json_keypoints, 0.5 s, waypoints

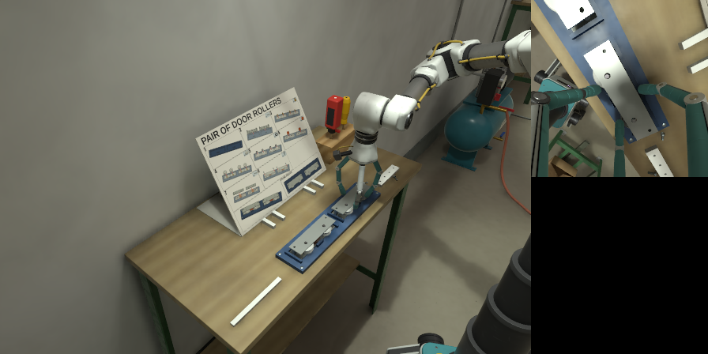R 428 -220 43, 1 -1 -100, 4 -100 1, 64, tips 0 -38 200, 34 19 200, -33 19 199. Base. Camera 490 732 801, 18 -78 -60, -98 -21 -1
{"arm": {"points": [427.4, -218.3, 163.3, 426.6, -178.1, 42.7, 429.8, -262.1, 43.9], "thumb": [0.0, -38.3, 199.6], "index": [33.7, 19.1, 200.0], "middle": [-33.0, 19.2, 199.3]}, "base": [0.0, 0.0, 0.000]}

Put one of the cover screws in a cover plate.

{"arm": {"points": [427.4, -218.4, 179.9, 426.6, -178.2, 59.3, 429.8, -262.1, 60.6], "thumb": [0.0, -37.7, 198.8], "index": [33.4, 19.0, 199.9], "middle": [-32.8, 19.3, 199.1]}}
